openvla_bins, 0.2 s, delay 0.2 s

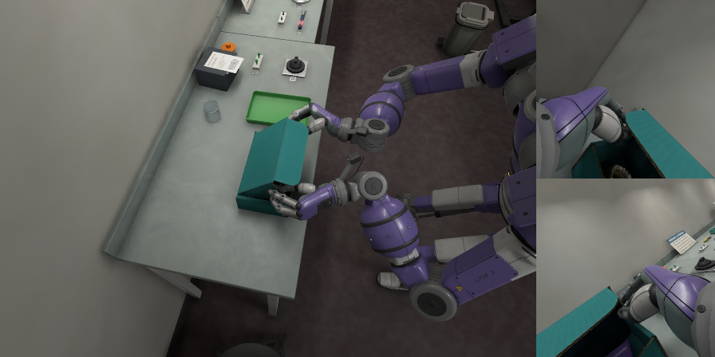R 57 -138 816, -92 37 14, -34 -92 20, 2, tips 15 37 125, 21 57 127, 4 52 126, -12 47 121. L 17 31 723, -87 -24 43, 47 -69 56, 0, tips 15 -39 124, 22 -56 127, 4 -52 124, -13 -48 121. Base. Camera 765, -1 -49 -87

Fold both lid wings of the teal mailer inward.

128 127 128 128 128 129 12 128 125 129 128 132 129 128 130 128 128 129 128 129 129 127 128 128 128 0 128 129 128 128 128 128 128 128 129 128 128 128 128 128 128
